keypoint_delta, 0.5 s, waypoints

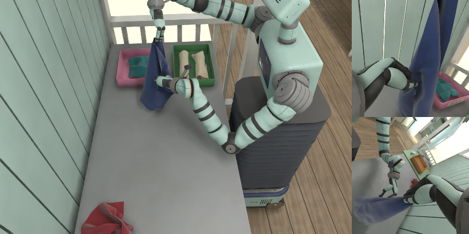R -80 643 951, -14 99 0, 19 3 -98, 0, tips 12 34 106, 17 42 105, 2 42 106. L -79 829 934, -13 52 85, 99 9 10, 0, tips 13 -31 105, 18 -43 106, 4 -42 107. Base. Camera 1067, -1 76 65, 100 2 0

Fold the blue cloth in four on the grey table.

R499500500t502517494i499490496m501495497 L500500500515502501485499499t500505499i500490500m500489499 B500500500
